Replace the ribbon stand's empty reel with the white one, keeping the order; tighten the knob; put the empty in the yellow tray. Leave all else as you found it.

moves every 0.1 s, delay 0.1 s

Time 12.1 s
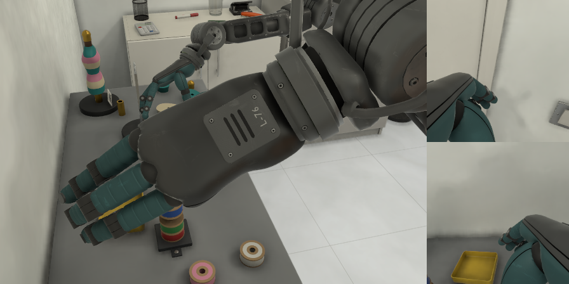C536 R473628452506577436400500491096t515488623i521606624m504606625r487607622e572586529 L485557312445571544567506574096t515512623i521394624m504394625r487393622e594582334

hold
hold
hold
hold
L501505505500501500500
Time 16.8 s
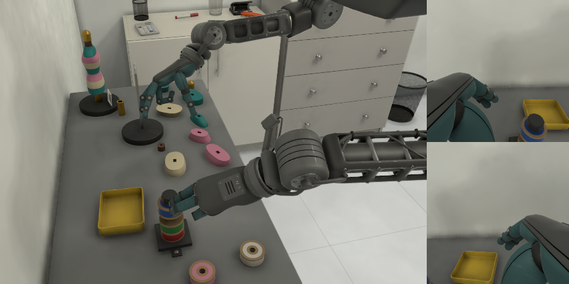C536 R472628452506577436400500491096t515488623i523606624m506606625r490540566e573586529 L496632382475581554591500542096t515512623i523395624m506394625r489460576e620588373

Lr500500495
L500500501499500500500t500495501i500507501m500506500r500499497
L497500503497504500500t500488501i500515501m500512500
L494500506494508500500t500488501i500514501m500512500
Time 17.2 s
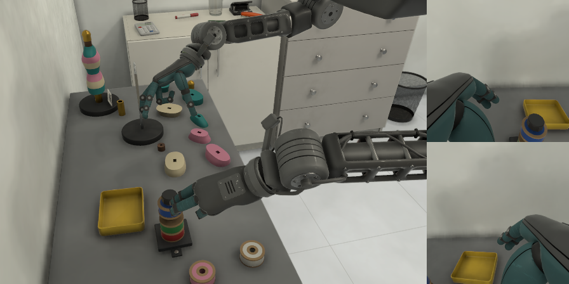C536 R472628452506577436400500491096t515488623i523606624m506606625r490540566e573586529 L496632382475581553591500542096t515509624i524399625m506397625r490460567e620588373

L490499508491512500500t500487500i500511500m500512500
L489499510490514501500t500488500i500511500m500512500
L488500511489516501500t500488500i500509500m500512500
L488500511488516501500i500502500m500503500
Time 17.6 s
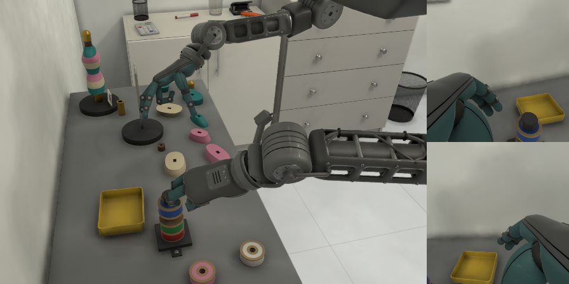C536 R472628452506577436400500491096t515488623i523606624m506606625r490540566e573586529 L492632385483587546597505526064t515493624i524416626m506413625r490459566e615590368

L487500512488516500500t501476497i499510499m500511498r500500498
L488500513489516500500t500494500i500504500m500504500r500501500
L488500512489516500500t501479496i499513498m500514497r500500498
L488500511489516501500t499511501i500496500m500497501r500500501
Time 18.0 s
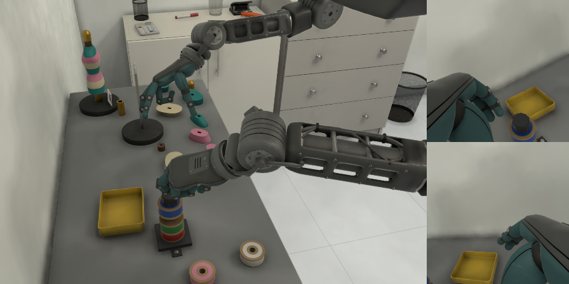C536 R472628452506577436400500491096t515488623i523606624m506606625r490540566e573586529 L488633390492594534600508502039t515477624i523424625m506422625r490460565e606592360

L488500512489516501500
L488500512489516501500
L488500512488516501500
L489500512488516500500
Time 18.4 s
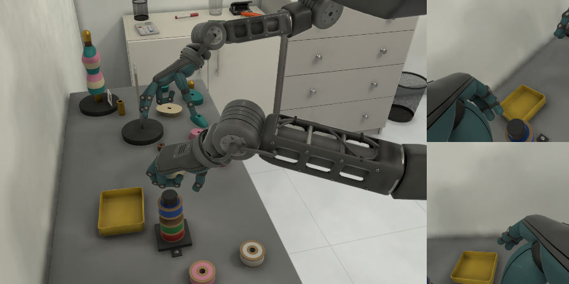C536 R472628452506577436400500491096t515488623i523606624m506606625r490540566e573586529 L483633394497598520597507479051t515486624i523420625m506420625r490460566e596593355

L489500513489516500500
L489500512489516500500
L490500511491514501500
L493500508493511501500
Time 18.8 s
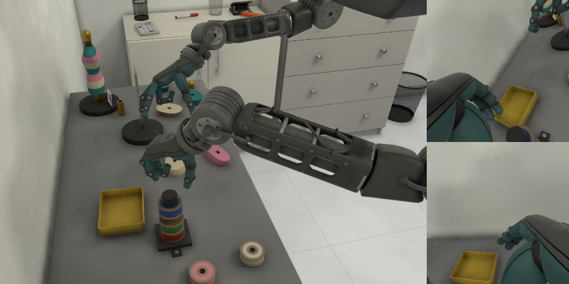C536 R472628452506577436400500491096t515488623i523606624m506606625r490540566e573586529 L479633398500600505590502457052t515487624i523420625m506419625r490460566e585593352

L496500505496506500500
hold
hold
hold
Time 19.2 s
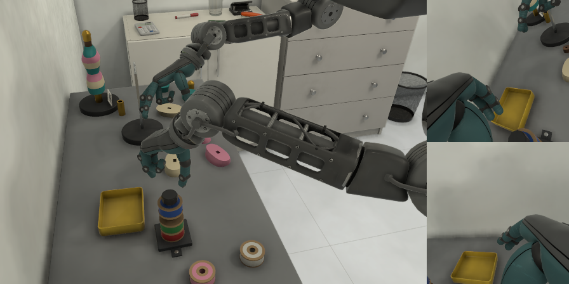C536 R472628452506577436400500491096t515488623i523606624m506606625r490540566e573586529 L477633399500600499587500450052t515487624i523420625m506419625r490460566e580593351

L500501501500520500500t501498500e488493485
L500502501500541500500i500501500m500502500
L498502498500553500500t500499500e461481471
L499502498500554500500
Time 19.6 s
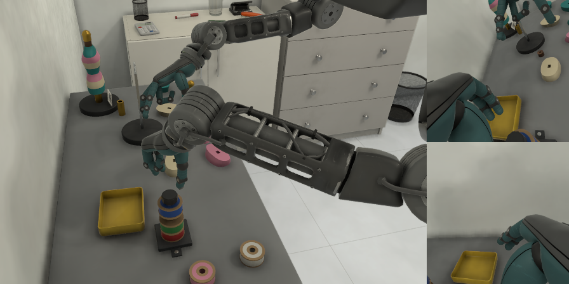C536 R472628452506577436400500491096t515488623i523606624m506606625r490540566e573586529 L477634400500600499565500424050t515485624i523420625m506420625r490460566e575590346

L500502501500554500500
L500502501500553500500
L499502500500553499500
L500502501500554499500
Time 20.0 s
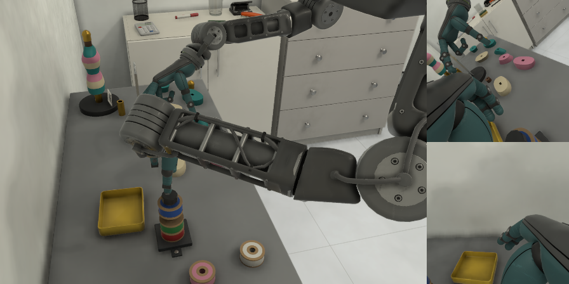C536 R472628452506577436400500491096t515488623i523606624m506606625r490540566e573586529 L477635399499600500497500400050t515485624i523421625m506421625r490460566e557583341

L500502501500554499500
L500502501500554500500
L500502501499553500500
L500502501499553500500e462480521
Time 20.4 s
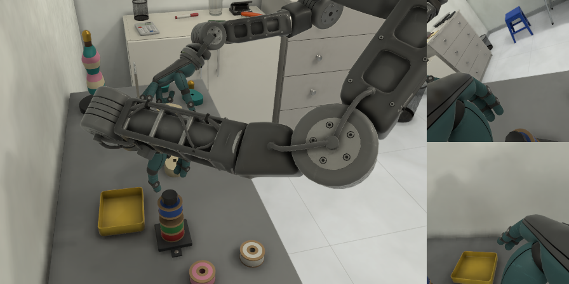C536 R472628452506577436400500491096t515488623i523606624m506606625r490540566e573586529 L477636400500600501430500429050t515485624i523421625m506421625r490460566e538577347

L500502501499553500500e460470515
L499503501500551500500e460462510
L499509499500541500500e469468510
L500516499500530500500e482485514
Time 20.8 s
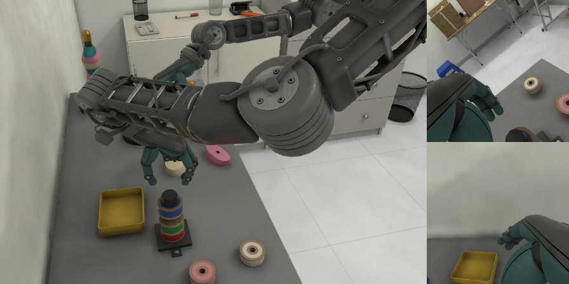C536 R472628452506577436400500491096t515488623i523606624m506606625r490540566e573586529 L477637400500600500400500492050t515485624i523421625m506421625r490460566e523566353

L502519500499523500500
L501518502500521500500
L500516501500517500500
L500512501500513500500
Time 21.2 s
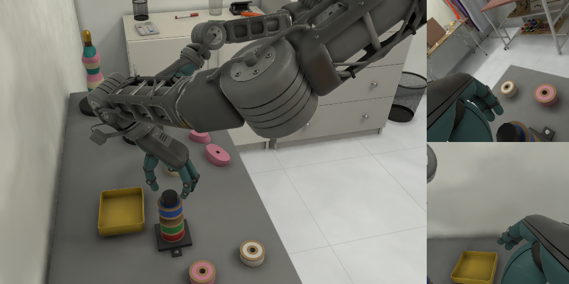C536 R472628452506577436400500491096t515488623i523606624m506606625r490540566e573586529 L477644400500600501403500525050t515485624i523421625m506421625r490460566e518562359

L501507500500508500500
hold
hold
L500500500
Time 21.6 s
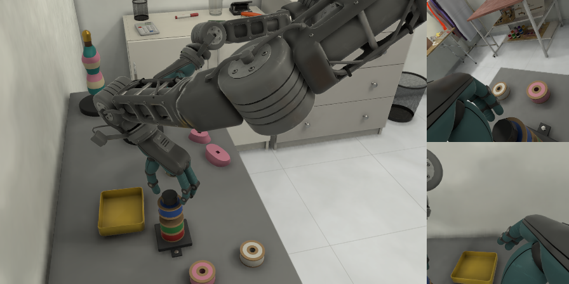C536 R472628452506577436400500491096t515488623i523606624m506606625r490540566e573586529 L477646400500600501406500534050t515485624i523421625m506421625r490460566e517563361

hold
L499501500t500496500i500502500m500502500
L498501498t501486498i500507499m500507498r500500498
L498501497t500494500i500503500m500503500r500501500
L498500497t500502500m500499500
Li500498501r500500501
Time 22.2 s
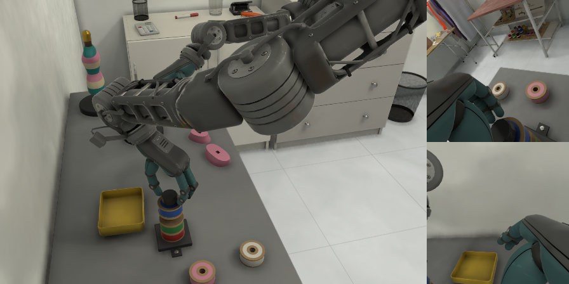C536 R472628452506577436400500491096t515488623i523606624m506606625r490540566e573586529 L477647399500600501406500534036t515477623i523425625m506426624r490460565e517563361

hold
hold
Lt500495500i500506500m500504500
hold
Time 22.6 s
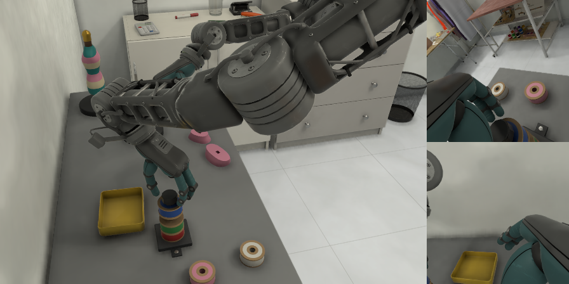C536 R472628452506577436400500491096t515488623i523606624m506606625r490540566e573586529 L477647399500600501406500534045t515483624i523423626m506423625r490460566e517563361

L500500500500499500500i500506499m500504500
Lt500496500i500506499m500504500
Lt500497500i500505500m500504500
L500500500500499500500t500497500m500504500
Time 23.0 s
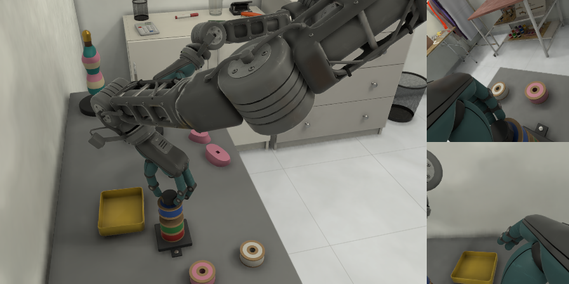C536 R472628452506577436400500491096t515488623i523606624m506606625r490540566e573586529 L477647399500600501406500533032t515477624i523432625m506429625r490460566e517563361

L500500500500498500500t500497500i500498500m500504500
L499500500500497500500t500496500m500504500
L499501500500496500500t500495499i500504499m500502499
L500500500500493500500t502481494i499512497m500509496r500500498
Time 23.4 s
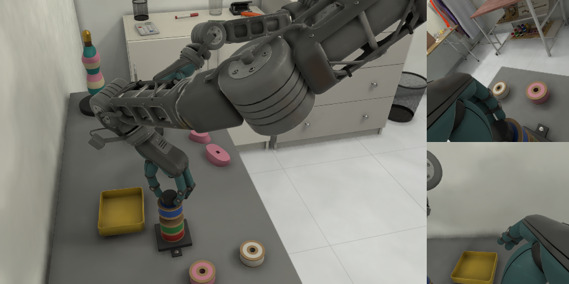C536 R472628452506577436400500491096t515488623i523606624m506606625r490540566e573586529 L477647399500600500405500530029t515475624i523431625m506431626r490460566e517563361

L500500500500486500500t504469488i498519495m500516493r500500497
L500500500500477500500t504468487m499517493
L500500501500464500500t503471489i498515495m499515494r500500497
L500500501500452500500r500500497e515508478
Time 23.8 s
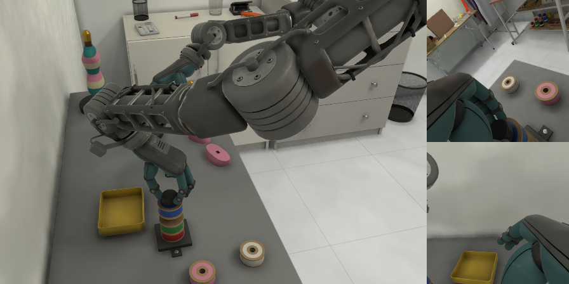C536 R472628452506577436400500491096t515488623i523606624m506606625r490540566e573586529 L477647399500600500400500507024t515472624i524435625m506432624r490460563e518564360

L500500501501445500500i498515495
L500500501501444501500t504468487i497517495m500517494r500500497
L500500502501444501500t504464484i497519493m499519492
L500500502501444500500t504461481i496522492m499521491r500499497e538512464
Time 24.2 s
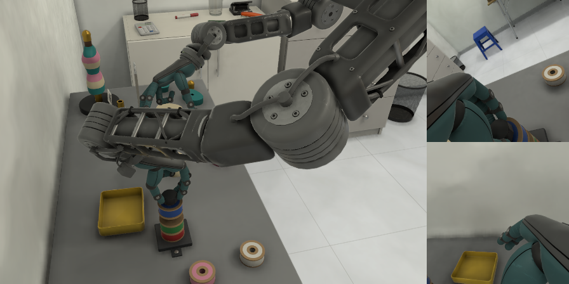C536 R472628452506577436400500491096t515488623i523606624m506606625r490540566e573586529 L477647399500600500422500438024t516472624i524434625m506432625r490460560e527568350

L500500502501445500500
L500500502500445501500r500499498
L499500502500444501500r500499499
L499500502501444501500
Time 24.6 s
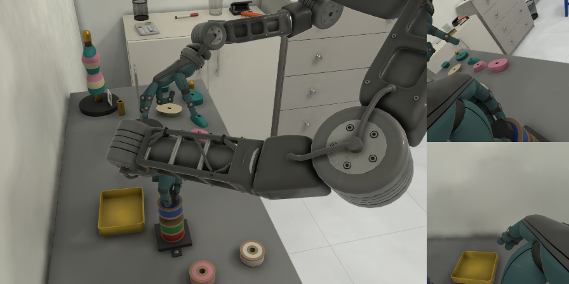C536 R472628452506577436400500491096t515488623i523606624m506606625r490540566e573586529 L478647399500600499487499401023t517472624i523435625m505433624r490459557e543573336

L499499502502446501500r500499499e546514489
L499499502501448501500e550524506
L499499501501449500500e548528517
L499499501501449500500
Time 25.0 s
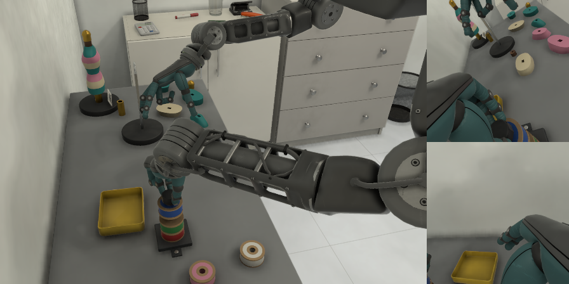C536 R472628452506577436400500491096t515488623i523606624m506606625r490540566e573586529 L478647400500600500557500418023t517472624i523435625m505433625r490457556e561579332

L499500501500448501500
L499500500500446501500t502461481r500499500
L500500500500444500500
L500500499500443500500
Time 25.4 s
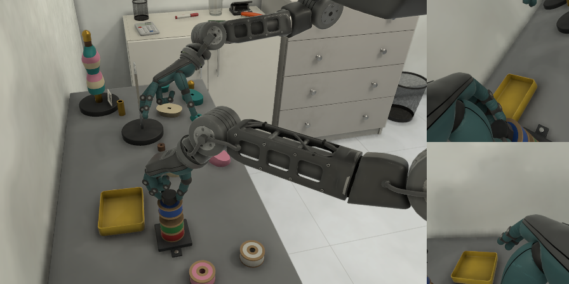C536 R472628452506577436400500491096t515488623i523606624m506606625r490540566e573586529 L477647400500600501597500476023t517472624i523434625m505433625r490457556e578590346

L500500499499443499500e511519567
L501500499499444499500e490510546
L501500499499444499500e470503524
L501500498499444500500t501462482e464501525
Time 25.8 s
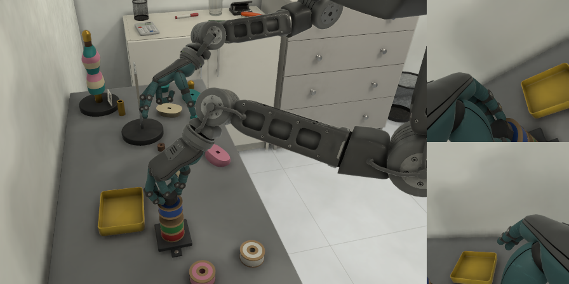C536 R472628452506577437400500491096t515488623i523606624m506606625r490540566e573586529 L477647400500600501586500551023t516472624i523434625m505433625r490456556e582598370

L502500498499444499500
L503500499500444499500e465497542
L503500499500457498500e467494524
L503500499499478498500
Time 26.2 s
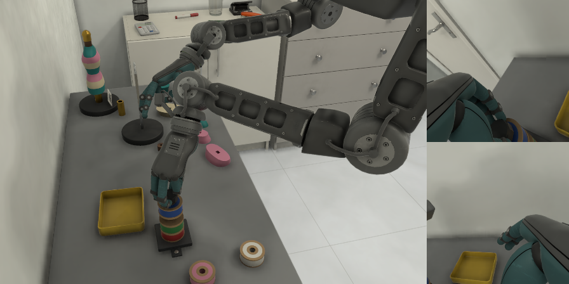C536 R472628452506577437400500491096t515488623i523606624m506606625r490540566e573586529 L476647400498600501527500596023t516472624i523434625m505433625r490456556e569598384

hold
hold
hold
L501500499500500500500
Lt500461481
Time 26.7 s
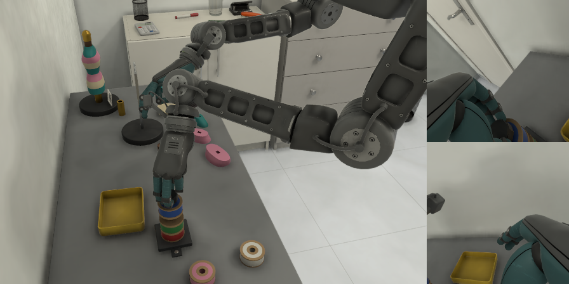C536 R472628452506577436400500491096t515488623i523606624m506606625r490540566e573586529 L476647400499600500516500599023t516472624i523434625m505433625r490456556e564597386

hold
hold
L500500499500500500500
hold
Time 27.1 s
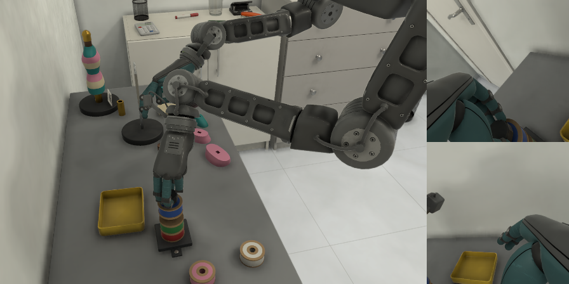C536 R472628452506577436400500491096t515488623i523606624m506606625r490540566e573586529 L476647400498600500516500599023t515472624i523435625m505433625r490456556e564597386

hold
hold
L503500500499502498500t502464484i498519493m500518492
L505500500499503497500t500483495i499509497m500508497e497500492
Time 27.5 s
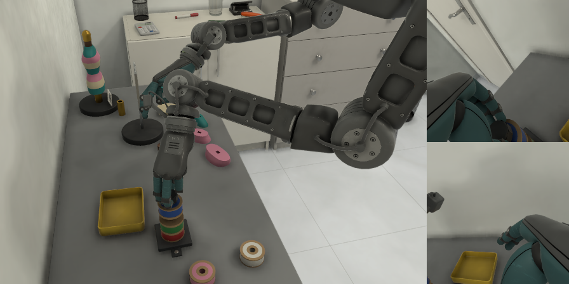C536 R472628452506577436400500491096t515488623i523606624m506606625r490540566e573586529 L476647400497600500515500599023t514472624i523435625m505433625r490456556e564597386

L505500500499503497500t500501500i500499500m500499500e496499489
L504500500500503497500t500503500i499498500m500498500e496499488
L504501500500505498500t499504500i499496500m500496500
L503501500500510498500t499511500i499490500m500489500r500502503
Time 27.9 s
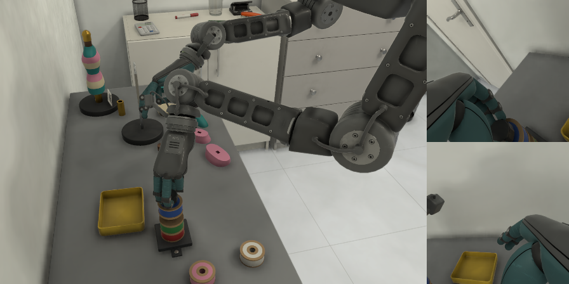C536 R472628452506577436400500491096t515488623i523606624m506606625r490540566e573586529 L477646400499600500518500598029t515475624i523432626m505431625r490456556e563596383

L501501500500527499500t499511500i500489499m501491500r500501505
L499500501500545499500t500507500m501496500r500501505
L500500499499556500500t501501500i501498500r500501506
L501500500499559500500
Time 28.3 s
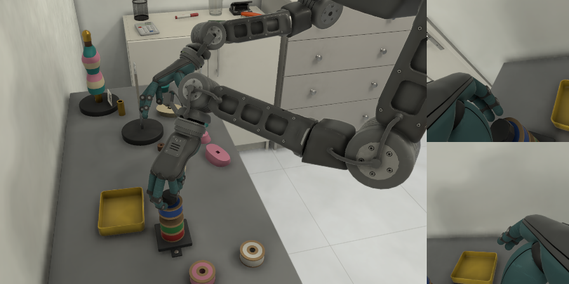C536 R472628452506577436400500491096t515488623i523606624m506606625r490540566e573586529 L477647400500600500558500582049t514486624i523421625m506422625r490458561e567597373

L500500501500559500500t501498500r500502504
L500500500500559499500i500501500r500501502
L500500500500559499500e492469438
L500500500500559500500r500500501
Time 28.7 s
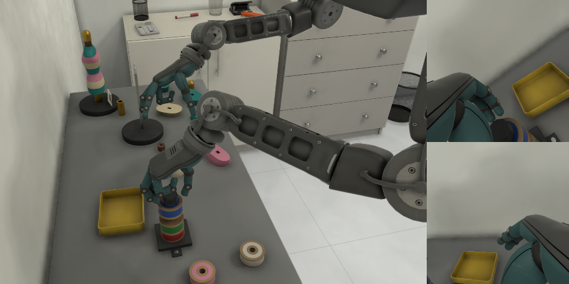C536 R472628452506577436400500491096t515488623i523606624m506606625r490540566e573586529 L477647400500600499599500515046t515484624i523422625m506423625r490460565e573591349

L500499500500556500500
L500500500500553500500
L500500499501548499500
L499500498501544499500
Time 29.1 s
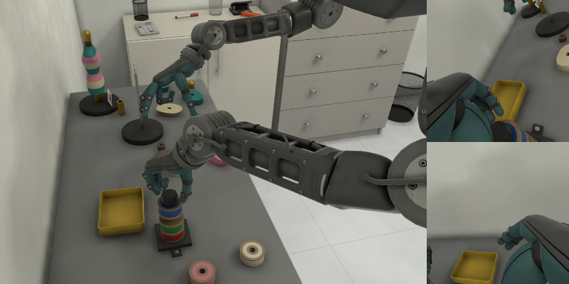C536 R472628452506577436400500491096t515488623i523606624m506606625r490540566e573586529 L478647401499600499582500443046t515484624i523423625m506423625r490460566e564577330

L499500498500541499500
L498500498500541500500
L498500499500541500500
L498500499500543499500
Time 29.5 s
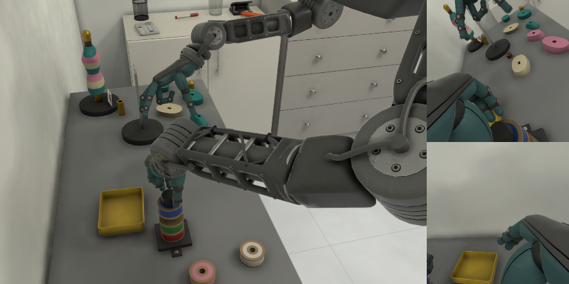C536 R472628452506577436400500491096t515488623i523606624m506606625r490540566e573586529 L478647400499600500539500408046t515484624i523423625m506423625r490460566e550565324

L499500500500548499500
L499500500500554500500
L499500500500558500500
L500500500499559500500
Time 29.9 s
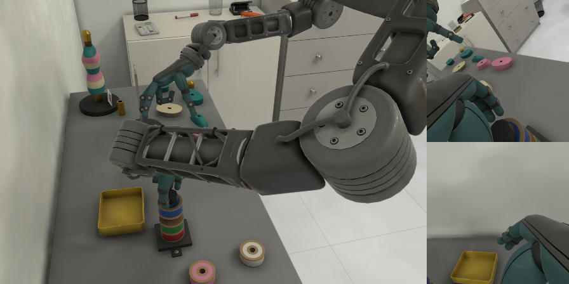C536 R472628452506577436400500491096t515488623i523606624m506606625r490540566e573586529 L477647399499600500472500404046t515484624i523423625m506423625r490460566e538564331

L499500500499559500500
L499500499499558500500e463489542
L499500499498558500500
L499500498498559500500
